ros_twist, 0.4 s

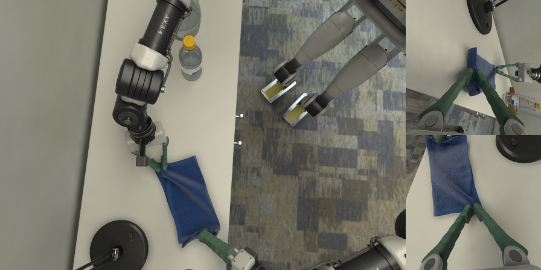R 821 -106 22, 22 50 -84, 92 -40 0, 3. L 852 135 32, 26 -80 -54, -26 -59 76, 4. Camera 741 -12 859, -9 -10 -99, -76 65 1

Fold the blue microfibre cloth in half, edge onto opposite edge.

right_twist: {linear: {x: 0.000, y: 0.000, z: 0.000}, angular: {x: 0.00, y: 0.00, z: 0.00}}
right_gripper: {position: 0.006}
left_twist: {linear: {x: 0.002, y: 0.005, z: 0.005}, angular: {x: 0.00, y: 0.00, z: 0.00}}
left_gripper: {position: 0.014}
